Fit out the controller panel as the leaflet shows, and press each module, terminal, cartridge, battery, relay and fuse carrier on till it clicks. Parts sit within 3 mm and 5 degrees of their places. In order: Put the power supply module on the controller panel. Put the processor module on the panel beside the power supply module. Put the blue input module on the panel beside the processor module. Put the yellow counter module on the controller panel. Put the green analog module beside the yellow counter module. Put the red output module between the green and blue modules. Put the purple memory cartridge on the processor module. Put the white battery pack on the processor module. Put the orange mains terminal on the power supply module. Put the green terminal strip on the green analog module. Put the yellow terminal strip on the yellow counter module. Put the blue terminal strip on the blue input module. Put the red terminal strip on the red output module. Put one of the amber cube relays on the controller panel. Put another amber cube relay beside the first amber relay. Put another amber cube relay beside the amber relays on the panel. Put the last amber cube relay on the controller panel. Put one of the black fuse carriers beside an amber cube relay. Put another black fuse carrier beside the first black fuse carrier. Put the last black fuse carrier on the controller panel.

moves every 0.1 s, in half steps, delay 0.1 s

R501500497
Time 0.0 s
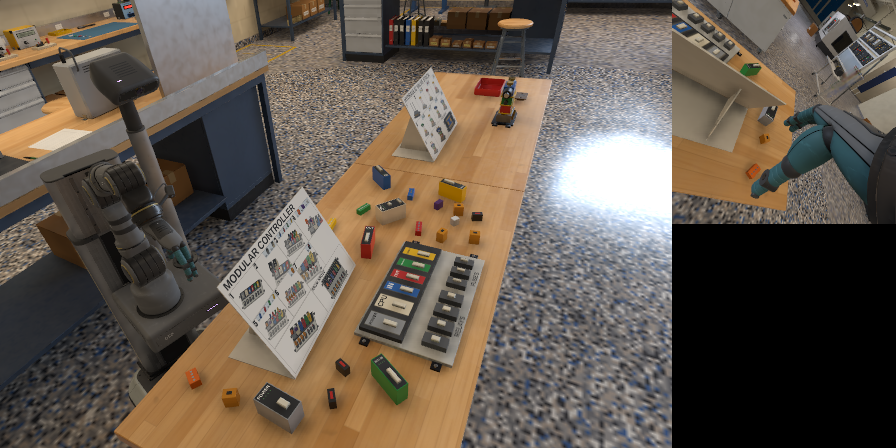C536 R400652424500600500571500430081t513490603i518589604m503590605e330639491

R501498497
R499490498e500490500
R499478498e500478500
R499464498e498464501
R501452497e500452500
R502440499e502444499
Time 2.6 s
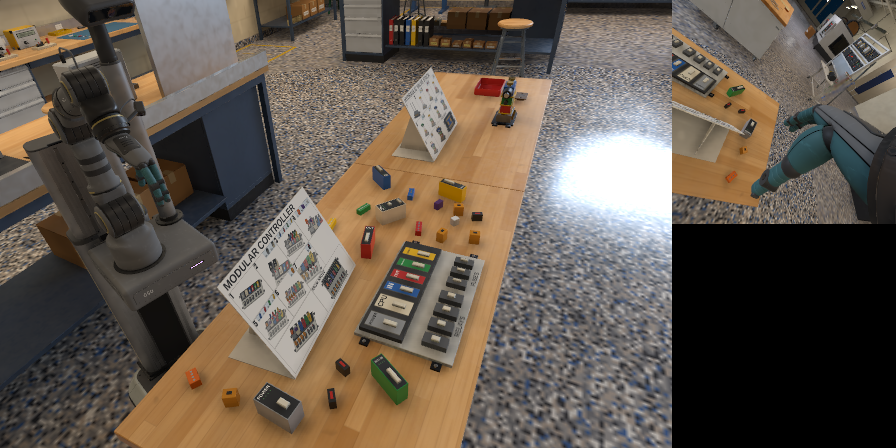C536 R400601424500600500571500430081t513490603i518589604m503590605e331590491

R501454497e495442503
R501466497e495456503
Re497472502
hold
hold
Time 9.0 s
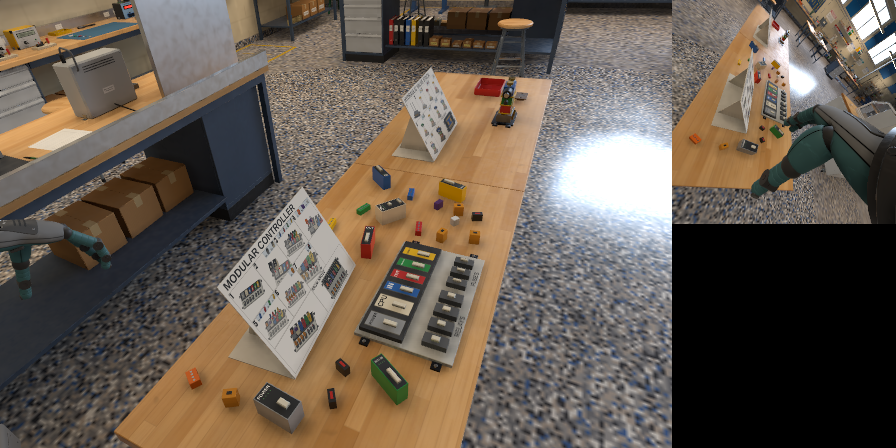C536 R398595355500600500578500562081t513490603i518589604m503590605e322582294

B501473525
B500478520
B500483515
B500489510
B501495506
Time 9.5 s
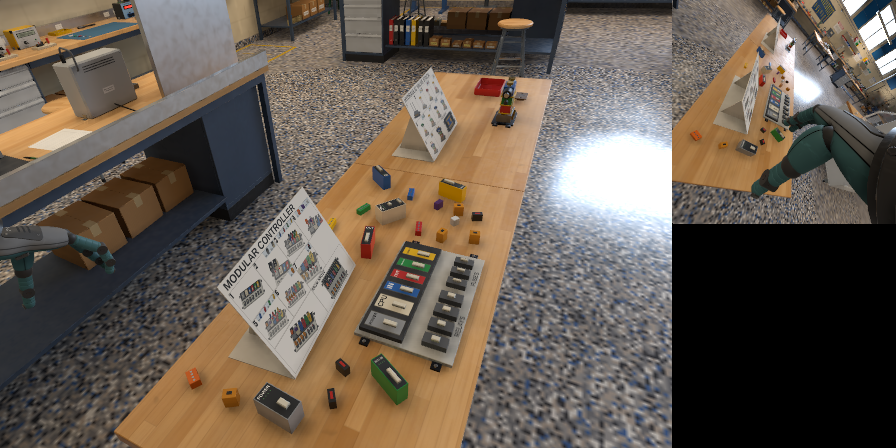C536 R400595352500600500574500567081t513490603i518589604m503590605e329582286

B500497503
B500496503
B499492505
B499488509
B499483512
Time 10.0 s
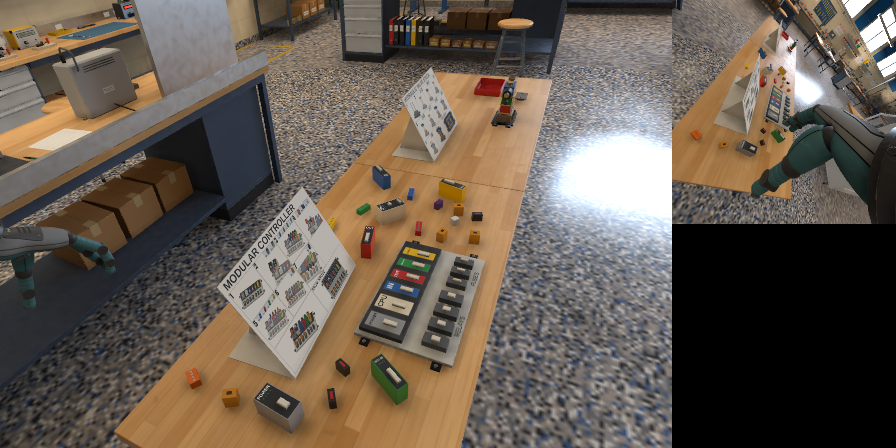C536 R400595352500600500573500568081t513490603i518589604m503590605e330582285

B499479515
B499475518
B499472521
B499468524
B499464527
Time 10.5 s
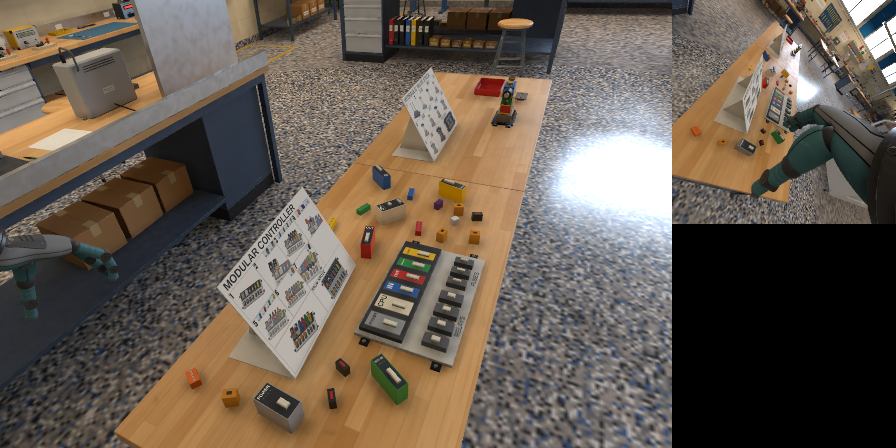C536 R404595346500600500568500573081t513490603i518589604m503590605e339582275

B499459530
B499456532
B499453535
B499450537
B498446540
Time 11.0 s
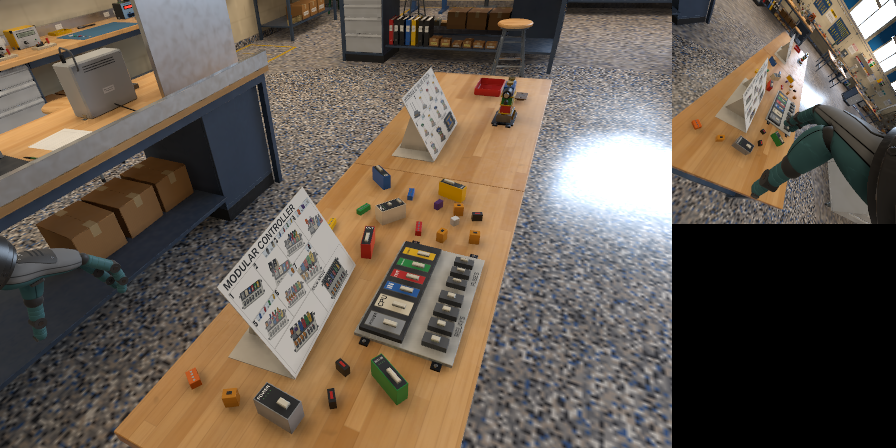C536 R410595340500600500560500580081t513490603i518589604m503590605e351582263

B498443542
B499440544
B499437546
B499434549
B499432550
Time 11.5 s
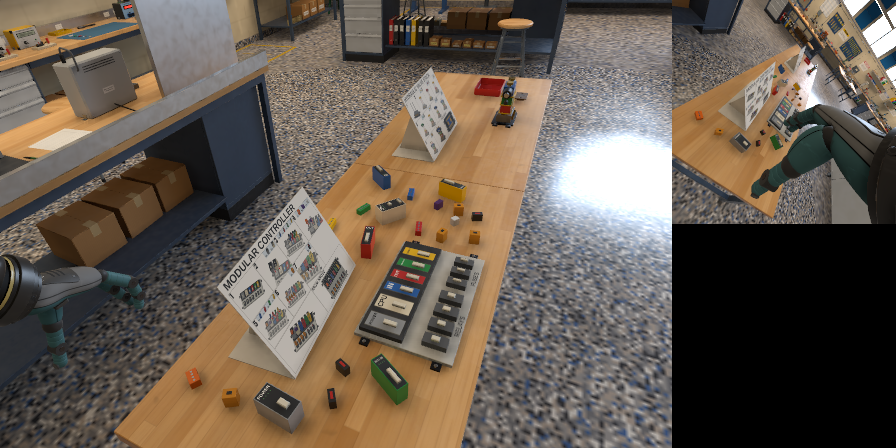C536 R421595331500600500547500588081t513490603i518589604m503590605e374582246

B499430552
B499428553
B500426555
B500424556
B499422557
